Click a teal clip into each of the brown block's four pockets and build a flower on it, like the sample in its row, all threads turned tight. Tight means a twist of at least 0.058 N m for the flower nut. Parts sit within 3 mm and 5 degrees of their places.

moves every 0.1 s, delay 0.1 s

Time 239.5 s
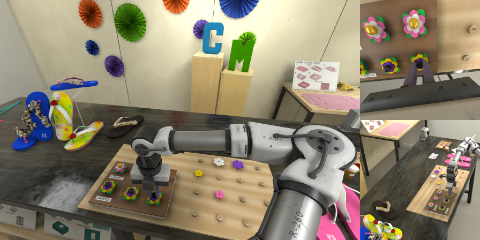C532 R475625331499600500595501469016e562556305

R501500500500562499500e499500501
R501500500500562499500e501503501
R501500500500562500500
R501500500500558500510
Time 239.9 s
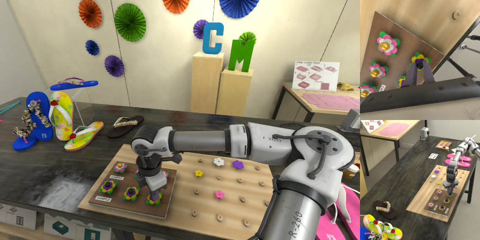C532 R475625331499600500536500407016e561555305

R501500500500537499507
R501500500500514499500
hold
R501500500500500500500
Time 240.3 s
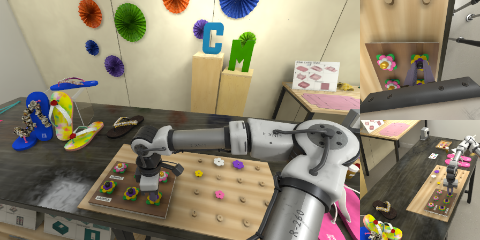C532 R476625331500600500503500400026e560551304

hold
hold
hold
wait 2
R500500500500475500500e501512504
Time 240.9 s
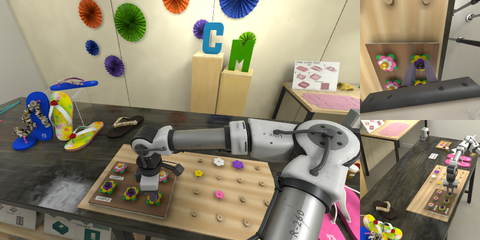C532 R476625331500600500503500400023e560551304

R500500500500451500500
R500500500500440500500
R500500500500439500500
R500500500500438500500e502520505
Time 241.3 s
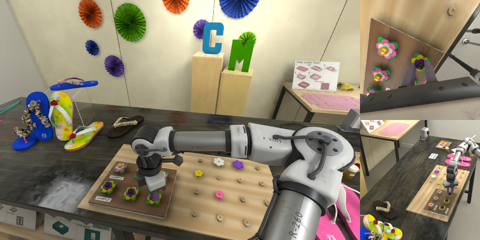C532 R476625331500600500564500423023e562559306

R500500500500439500500
R500500500500439500500
R500501500500439500500
R499501500500439500500
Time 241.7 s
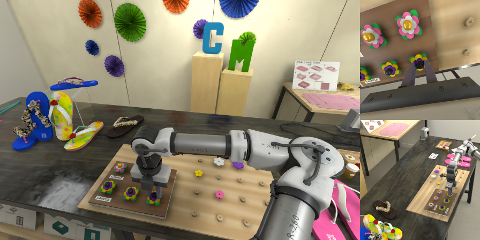C532 R476625331500600500600500501023e563566307

R500500500500439500500e500517504
R500500500500439500500
R500500500500439500500
R500500500500439500500
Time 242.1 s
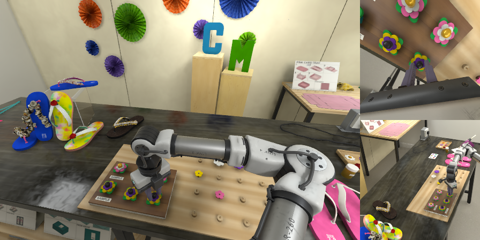C532 R476626331500600500563500578023e563572309

R500500500500439500500
R500500500500438500500e500514502
R500500500499438500500
R500500500499439500500
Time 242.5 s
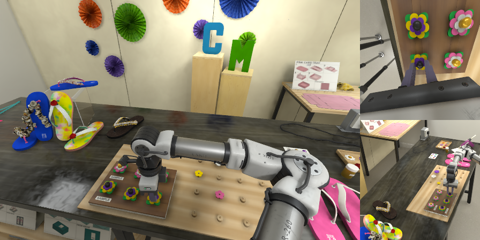C532 R476625331500600500479500598023e563577310

R499500500500439500500
R499500500500439500500
R500500500500439500500e499497500
R501500500500439500500e502493498
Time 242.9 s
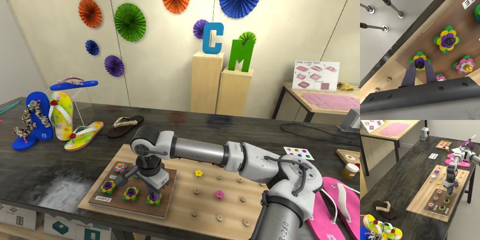C532 R475625331500600500411500546023e562579310

R501500500500443500489
R500500500500463500500
hold
hold
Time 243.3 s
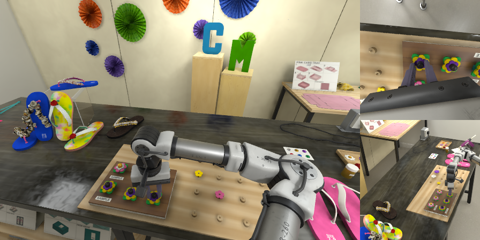C532 R476626331500600500401500483018e563579310

R500500500500500500500
hold
R500500500500500500494
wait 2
R500500500500525500500
R500500500500549500500
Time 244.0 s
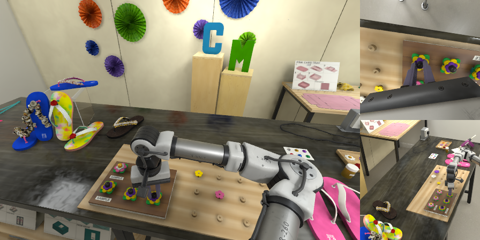C532 R475626331500600500400500495017e562579310

R500500500500560500500
R500500500500561500500
R500500500500561500500
R501500500500561500500
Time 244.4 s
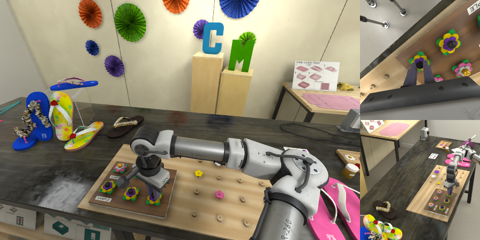C532 R475626331500600500432500573017e563573309

R501500500500561500500
R501500500501562500500e500489497
R501500500501562500500
R500500500500561500500
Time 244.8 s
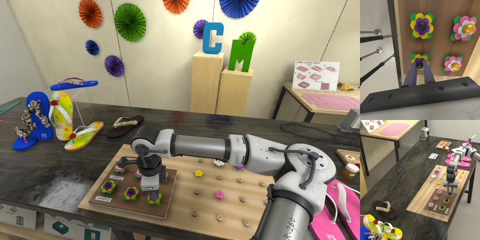C532 R476625331500600500514500599017e563568308

R500500500500561500500
R500500500500562499500
R500500501500562500500
R500500501500562500500
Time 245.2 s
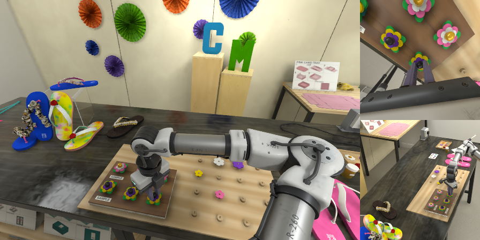C532 R475625331500600500585500553017e562561307

R501500501500562500500
R501500501500562499500e497482496
R501500500500562499504e500496499
R501500500500558499500e500502501
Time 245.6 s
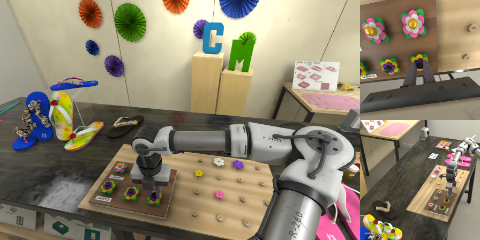C532 R476626331500600500595500468017e562556305

R501500500500537499500
R501500500500515499500
hold
hold
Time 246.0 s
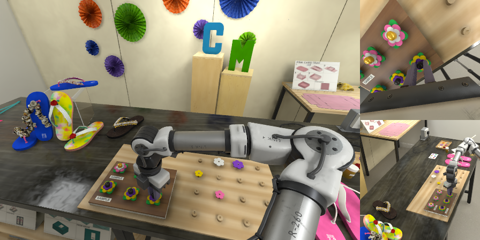C532 R476626331500600500579500438017e561556305

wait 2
R500500500500516500500
R500500500500530500500
R500500500500524500500
R500500500500510500500
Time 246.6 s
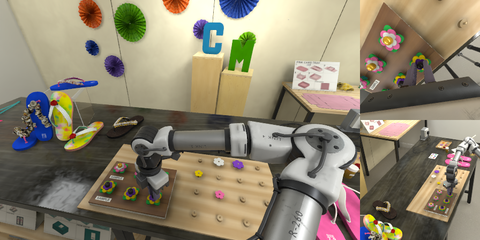C532 R475626331500600500560500420018e561553305

hold
hold
R500500500500500500511
hold
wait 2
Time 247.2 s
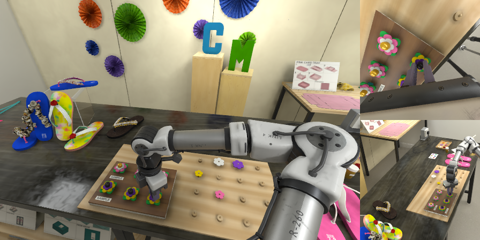C532 R475626331500600500557500418017e561553304

hold
hold
R500498500e502503500
R500489500e503508501
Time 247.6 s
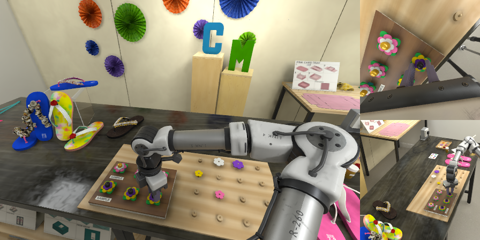C532 R476625331500600500557500418028e561553305

R499477501500500500540e502509502
R492466505500500500540e494499505
R482461509500500500540e482489510
R470467516500500499540e471495522
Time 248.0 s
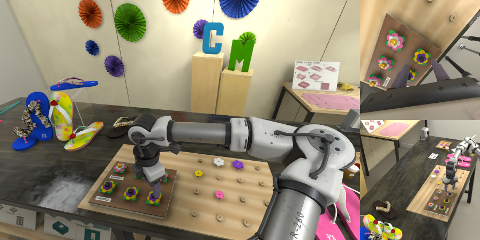C532 R472613333499600500557500418071e559553307

R464479520500500499539e465506529
R468490518e469506524
R478495512e479501514
R488497506
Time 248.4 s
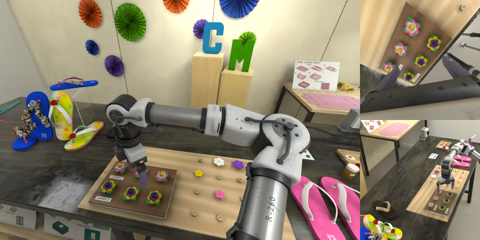C532 R460606340500600500557499418110e546554316

R494498503
hold
hold
hold
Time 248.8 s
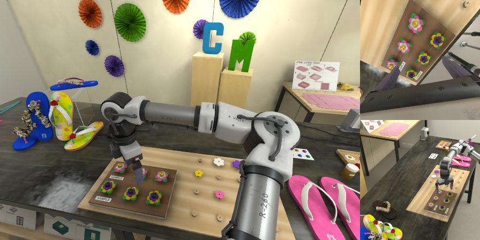C532 R458606340500600500557500418110e545554317

hold
hold
hold
hold
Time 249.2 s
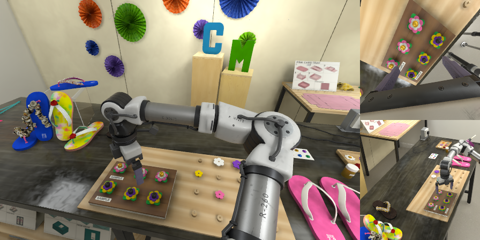C532 R458606340500600500557500418110e545554317

hold
hold
hold
hold
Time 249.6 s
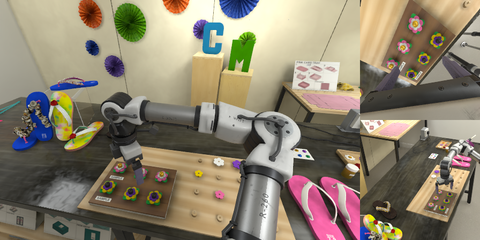C532 R458606340500600500557500418110e545554317

done
